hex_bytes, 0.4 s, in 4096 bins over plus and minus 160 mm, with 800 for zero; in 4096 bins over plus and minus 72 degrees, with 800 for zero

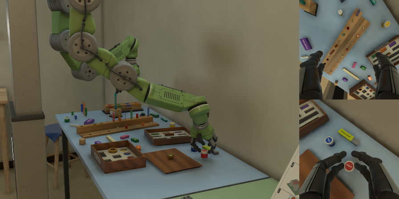R 240 516 1417, 23 82 53, 92 0 -39, 10, tips 18 -13 147, 18 13 147, -18 20 149, -18 -21 149. L -98 363 1842, 0 100 0, 91 0 -41, 126, tips 18 74 147, 18 -74 147, -18 -74 147, -18 74 147. Base. Camera 572, 0 21 98, 100 -1 0

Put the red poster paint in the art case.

601A3935078281584AEB78008008008008008008008008008008008007FB7FF7FD800800800000800800800800800800800800800800800800800800800
